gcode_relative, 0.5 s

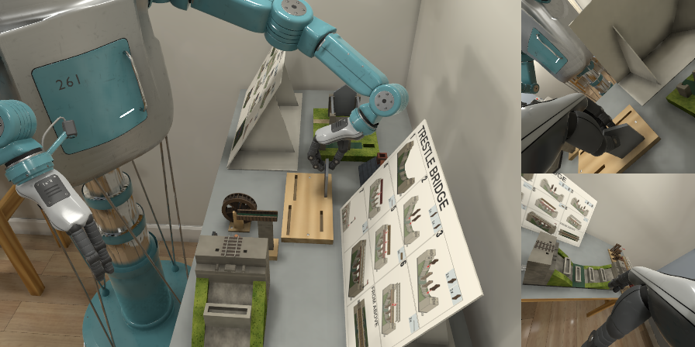R 405 -188 237, 0 0 -100, 100 0 0, 96, tips 15 -12 123, 21 106 124, 4 106 125. L 425 381 93, -6 -5 -100, 75 65 -8, 10, tips 15 -35 125, 21 -60 125, 4 -60 125. Base. Camera 955 -299 768, -58 51 -63, 69 73 -4

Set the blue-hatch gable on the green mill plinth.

T2 G91 G1 X0.4 Y-0.5 Z-2.4 A0.0 B0.0 C0.0 S0.0
T2 M100 (thumb) 0.2 -2.8 -0.4
T2 M100 (index) 0.0 5.1 0.2
T2 M100 (middle) 0.0 3.6 0.1
